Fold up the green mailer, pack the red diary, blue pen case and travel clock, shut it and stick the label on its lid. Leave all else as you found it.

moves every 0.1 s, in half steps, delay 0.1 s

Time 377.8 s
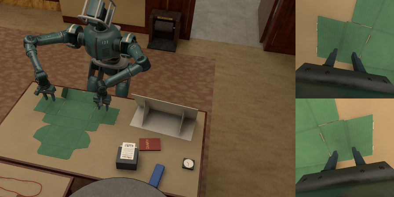C546 R338857587504600499402504522047e306783654 L438858566496600501402495519047e505780596

R421514510 L576514479
R437518511 L563518485
R464512509 L536512491
L511504497
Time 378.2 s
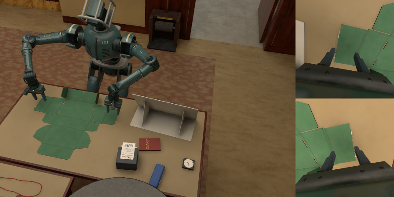C546 R320860590507600499403507522060e301787661 L454861561493600502402493520060e517784601

R498500499 L500500500
hold
R501504498 L498504499
R502524497 L499524495500502500500e490504494
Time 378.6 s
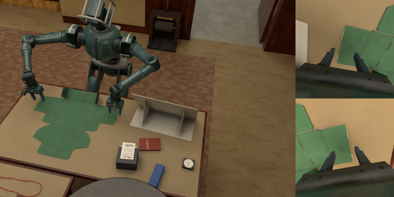C546 R319860590507600499403507522060e300787662 L456861561493600502402493519060e518784601

R501542494 L498544492
R506542494e506512487 L493542496
R511528497e506506487 L490528501
R515514498e504500493 L486514503
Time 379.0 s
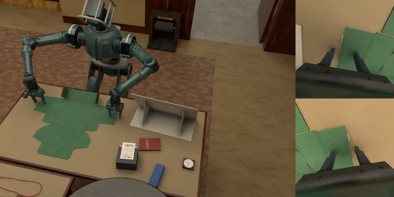C546 R319867589507600499403507522060e301790660 L455868560493600502402493520060e516787599

R518510497 L481514505
R524508496 L475512506
R521504496 L473508507
R516492496 L477494507
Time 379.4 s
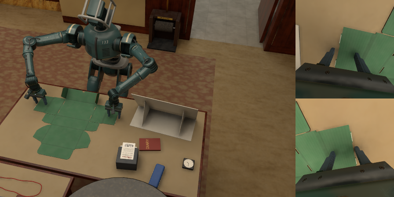C546 R322868589505600498403505522061e302790658 L454869560496600501402496520062e513786598

R511474497 L482478506
R515458498 L485460502
R523452497 L479452504
R530456493 L471454506
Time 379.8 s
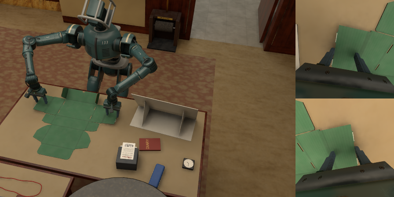C546 R323864588505600499403505522062e302788658 L451865560495600501402495520062e513785598

R534460490 L465458507
R538466491 L460464508
R538476491499498495497e509482494 L462476509500500504497
R509500496498498492500 L489502503502500508500
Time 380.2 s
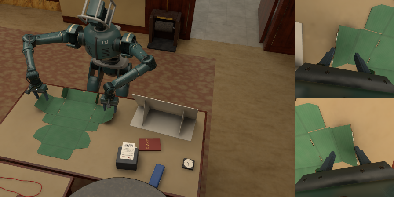C546 R328854587504600499403504523062e303784658 L447855561495600501402495520062e511781598

R476526504497498489496 L524526496503502511497
R457538509497500489500 L543538491503502511500e542520516
R456532511496500491500 L543532491503500511500
R470516507499500495500 L529516494
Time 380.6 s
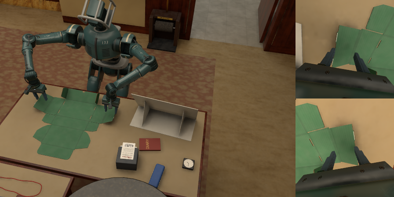C546 R324857588509600498403509522057e302786660 L450858561491600502403491521058e515783600

R489504503 L511504497
hold
hold
R497534501499500495500 L503532499501500505497
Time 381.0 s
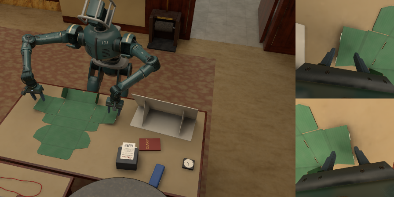C546 R320859589512599497403512522057e300788662 L454860560488599503403488520058e518784601

R500560500497500489496 L504560498501500510500
R508546498 L495546501501500505500
R519510495499500502496 L481510505500502500495
R522486495502500508500 L478488505500502493500
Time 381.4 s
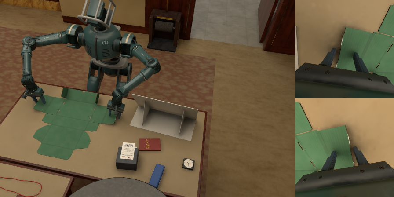C546 R321867589516599496404517522054e300792662 L454868560484599503403484520055e519789601

R518466494503500511500e511470486 L479470504497500489497
R525456494503500514497 L474456505494500487500
R535458493504498516500 L464456509495500485500
R547466489503498514500 L452464510498500487500
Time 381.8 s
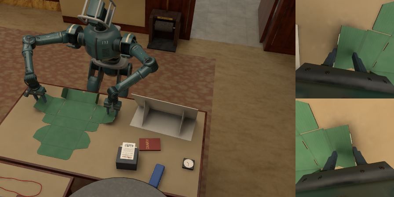C546 R324861588507600498403508522049e302787659 L451862560493600501402493521049e514785599

R555470487502500508500 L443472512500500493500e444470484
R565480486 L435480514499500497500e444480484
R570490484 L430490516e446490485
R568508485500500496500 L433506513501500503500
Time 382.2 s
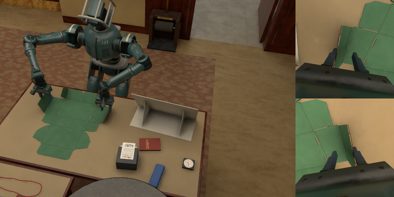C546 R335855585500600500402500522048e307782652 L439856563500600500402500521048e503779596

R558520489498500492500 L443518512502500508500
R548524490496500491500 L453524511503500511500
R538528491498500492500 L462526509501500510500
R527526493498500492500 L471526506502500508500
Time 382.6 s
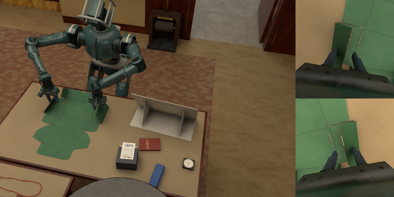C546 R348858583504600499403504522048e311784647 L427859566496600501402496521048e495781593

R515518498500500493500 L485520502501500505500
R492494502498500492500 L508494498500500507500
R467470508499500490503e476490532 L533468492501500510503
R441466513498500487500e464496548 L559466487503500514500
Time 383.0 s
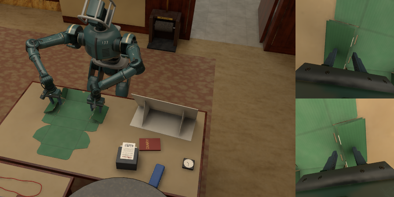C546 R351860582509600498403510522047e311786647 L424862566491600502403491521048e494783592

R424478517496500484505e456506560 L576478483504500516504
R419492518495500481500 L581492482505500519500
R424498517495500481500 L575500485505500519500
R454502510497500486500 L547502491504500512500
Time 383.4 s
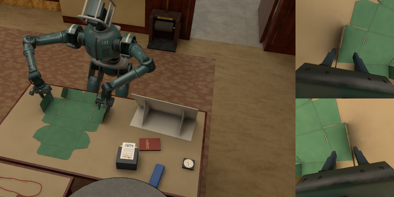C546 R336855585521598495405522521054e303787658 L439856563479598504405478520054e513785598

R485502502
R498502499 L501500498500500500500
hold
hold
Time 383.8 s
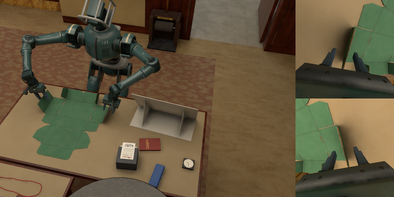C546 R330855587527596493406528521054e300789662 L445856562473596506406472520054e519787601

hold
R503510499500500500488 L493510500501500503488
R505520499499500497476 L487520502501500505476
R508524498499500495500 L487526502501500505500
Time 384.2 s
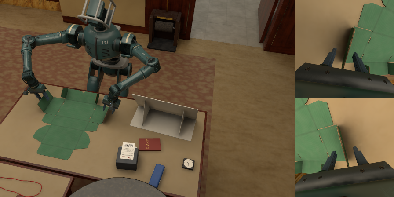C546 R330857587527596494406528521048e300790662 L444858562472596506406471520047e519787601

R508524498499500495474 L487524502501500505475
R507524497500500496500 L487524502501500505500
R507524497500500496500 L487522502501500505500
R504514498 L493514500
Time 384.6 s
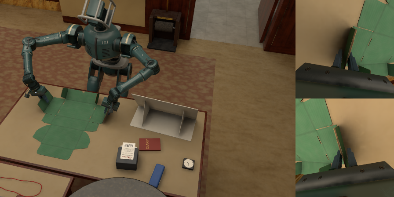C546 R332862586531595493407532521017e300793661 L441863562468594507408467520017e518791600

hold
hold
R502500501500500500482 L500500500500500500482
hold
hold
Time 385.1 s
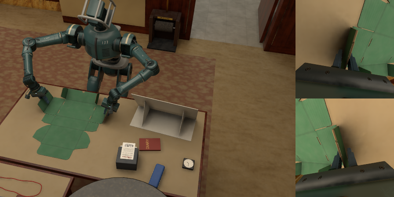C546 R332864586532595493408533521017e300794661 L441864562467594507408466520017e517792600

hold
R500496500 L498496499
R507480497500502504500 L493480500499500495500e490482496
R515462495501500510500 L485462502497500489500e483468494
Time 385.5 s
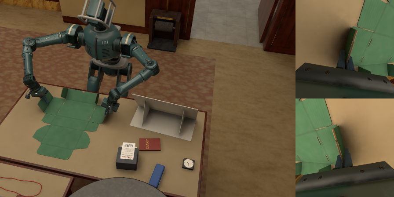C546 R333863586532595493408533521002e300794661 L440864562467594507408466520002e517792600

R523450493502500513500 L477450507498500487500e470460491
R530448493502500513500e516462482 L470448507498500487500
R538450491502500513500 L462448509497500489500
R542452488503500511500 L459452510497500489500
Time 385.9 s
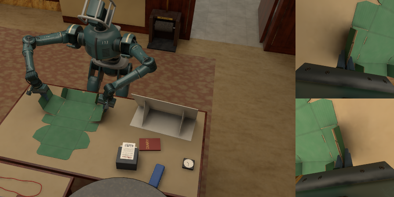C546 R335854585521598496405521522002e303787658 L438855562478598505405478520002e511783598

R544462489503500511500 L457462509497500489500
R543470491501500510500 L457470509496500488500
R541478490501500510500 L459478510497500489500
R533486492500500507500 L467486508498500492500
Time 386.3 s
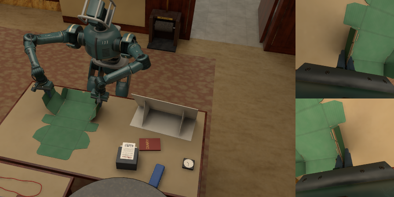C546 R343845584510599498403511522002e308780653 L430845564489599502403489521002e501777596

R500506500500500500500 L500506500500500500500
R465524507497500493513 L533524492502500508513
R456536511497500489500 L543536491503500511500
R463530508497500489523e477518526 L540530492501500510524
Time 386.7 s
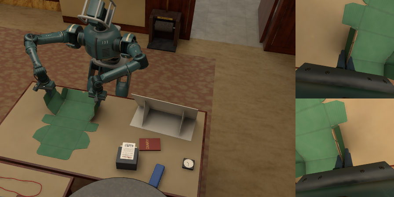C546 R343845584509600498403509522006e308780652 L430846564491600502403491521006e500777596

R468494506498500492500 L532494494501500510500
R474452505498500492516 L525454494502498508516
R479424504 L519424495
R483418497498500499503 L513416489500500500503e508466514
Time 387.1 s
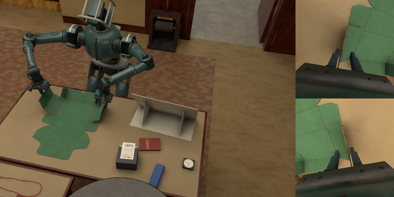C546 R336844585516599496404516522038e304781658 L437845563484599503403484520038e509779598

R490450463498500503500 L496450460498500499500e476478497
R494492426497502505500 L477492430495500497500e445500478
R494516407498502508500 L466516414494500494500e426510471
R494516407496500507504 L466514414493500496504
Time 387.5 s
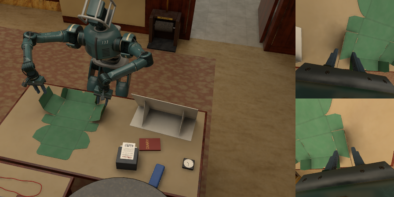C546 R333833577515599495404516522041e308778653 L436834555484599502403484520041e505775598

R497518416496500507500 L468518422493498496500
R498526426496500507504 L470526430493498496504
R502538440494500506500 L472540446493500496500
R504550455494502506505e537526466 L476550462492500498505
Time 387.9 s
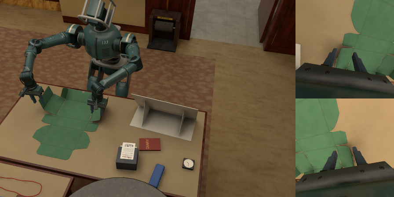C546 R333837559510599493403512522049e321782638 L429838538488599498403488520049e488779592

R507564474496502507500e524522480 L482564480492500498500
R510574487496500507506 L486574492495500497506
R511580497497500505500 L487580502495500497500
R512576500498500503500 L488576504495500497500
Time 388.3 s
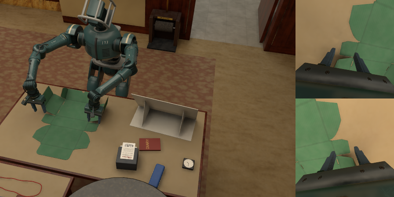C546 R334850552506599490403508522060e327788632 L425851532490599494403491521060e481787591

R507548500 L492548505
hold
hold
hold
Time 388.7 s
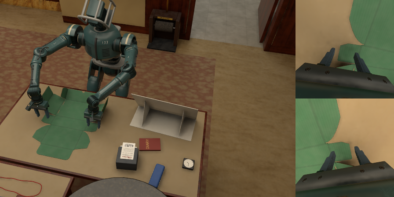C546 R335861552504599489403507522060e327793632 L423862533492599492402493521060e479792590

hold
hold
R502520501 L500520500
R503538502497500501500 L497538501
R507538500 L492540502
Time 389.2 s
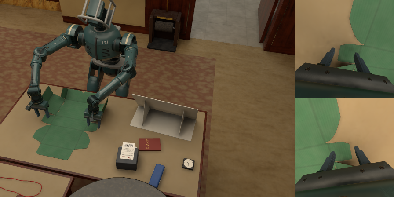C546 R336862552504599489403507522060e327794632 L423863533491599491402493521060e479792590

R510526499500500500500 L489526503499500502500
R515514495 L486514503
R519508495 L484510504
R522506495 L478508505e483496501
